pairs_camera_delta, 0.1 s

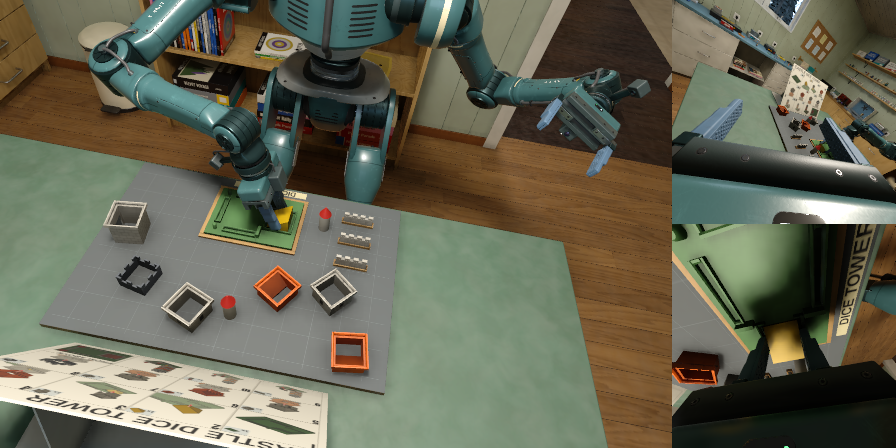R -117 -19 878, 23 66 71, 16 -75 64, 43. L 411 -138 767, -59 63 -50, -73 -69 0, 110. Base. Camera 1520, 10 -63 -77

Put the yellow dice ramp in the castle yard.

R: position x=+0 y=+0 z=+0 grip=+15 | L: position x=+0 y=+0 z=+0 | base forward=+0 left=+0 turn_left=+0.0
